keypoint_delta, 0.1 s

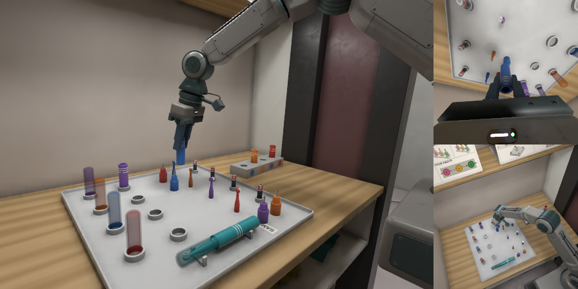R -100 140 646, -22 97 9, -40 0 -92, 25. Base. Camera 284, 1 21 98, 100 -3 0

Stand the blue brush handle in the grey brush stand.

R541502532496500484511501531
